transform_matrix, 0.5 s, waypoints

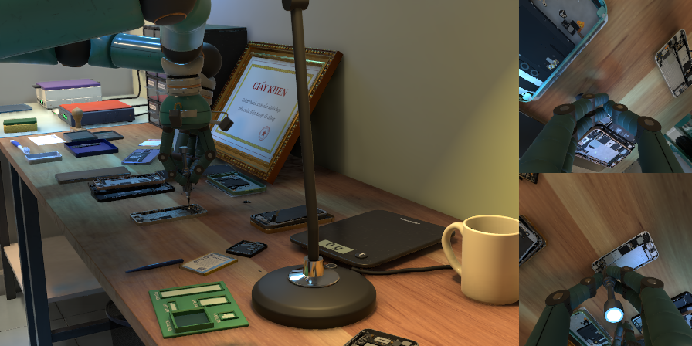R 503 -87 75, 0 0 -100, -86 51 0, 3, tips 0 -10 145, 12 9 146, -12 12 146. L 549 65 35, -28 -12 -95, -70 -65 29, 0, tips 0 6 145, 12 -4 146, -12 -3 146. Base. Camera 71 -1256 391, 43 87 -25, 89 -45 -2
right matrix: -0.510 -0.860 0.003 0.503 -0.860 0.510 -0.003 -0.087 0.001 -0.004 -1.000 0.075; gripper: 0.003; thumb: 0.000 -0.010 0.145; index: 0.012 0.009 0.146; middle: -0.012 0.012 0.146
left matrix: 0.656 -0.701 -0.278 0.549 -0.748 -0.652 -0.121 0.065 -0.096 0.288 -0.953 0.035; gripper: 0.000; thumb: 0.000 0.006 0.145; index: 0.012 -0.004 0.146; middle: -0.012 -0.003 0.146
base: 0.000 0.000 0.000

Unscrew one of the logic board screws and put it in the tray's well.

right matrix: -1.000 -0.017 0.006 0.500 -0.017 1.000 -0.004 -0.086 -0.006 -0.004 -1.000 0.076; gripper: 0.000; thumb: 0.000 0.011 0.134; index: 0.012 -0.003 0.140; middle: -0.012 -0.007 0.137
left matrix: 0.658 -0.697 -0.285 0.549 -0.746 -0.654 -0.124 0.065 -0.100 0.294 -0.951 0.034; thumb: 0.000 0.004 0.144; index: 0.012 -0.002 0.145; middle: -0.012 -0.002 0.146
base: -0.001 0.000 0.000
